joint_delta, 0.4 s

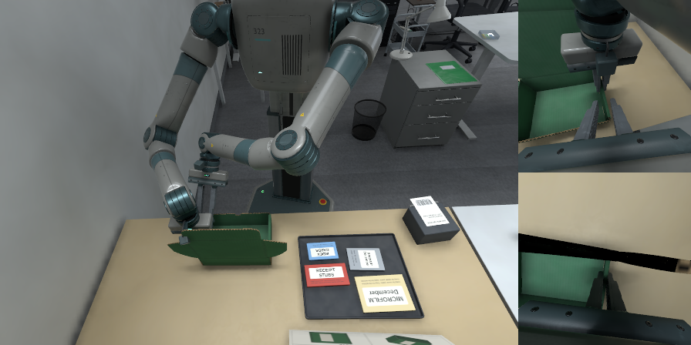R joints 40 26 -52 90 46 -98 31, 598 -182 54, 0 0 -100, 25 -97 0, 8. L joints 70 -13 -115 93 33 -90 131, 517 -194 114, 63 -2 -78, 14 -98 14, 28. Torso joints 847. Base. Camera 924 197 883, -62 -25 -74, -28 96 -9

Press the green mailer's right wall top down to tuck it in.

R499500500498500503499499 L492500494491494507499478 B500500500
